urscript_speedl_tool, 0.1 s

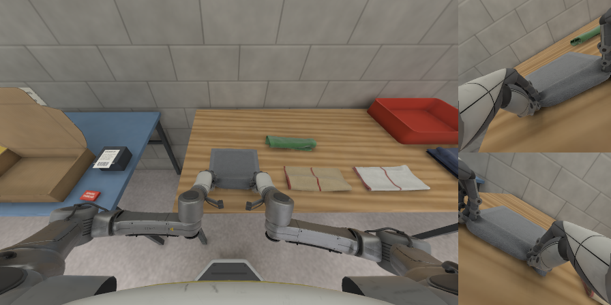R 109 621 345, -14 94 29, 1 -30 96, 0, tips 17 41 135, 25 53 135, 7 54 135, -11 52 132. L -72 622 352, 15 94 29, 0 30 -95, 1, tips 18 -48 133, 25 -65 136, 7 -66 133, -11 -60 130. Base. Head 0 49. Camera 644, 0 75 66, 100 0 0

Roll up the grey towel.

speedl(in_tool([-0.005, 0.012, -0.028, 0.35, 0.00, 0.05]), a=5) # right
rq_move(255) # right
set_thumb([0.000, 0.000, 0.000]) # right
set_index([0.000, 0.000, 0.000]) # right
set_middle([0.000, 0.000, 0.000]) # right
set_ring([0.000, 0.000, 0.000]) # right
speedl(in_tool([0.001, -0.019, -0.013, -0.36, 0.02, 0.03]), a=5) # left
rq_move(255) # left
set_thumb([0.000, 0.000, 0.000]) # left
set_index([0.000, 0.000, 0.000]) # left
set_middle([0.000, 0.000, 0.000]) # left
set_ring([0.000, 0.000, 0.000]) # left
set_base([0.000, 0.000, 0.00])
set_head([0.00, 0.00])
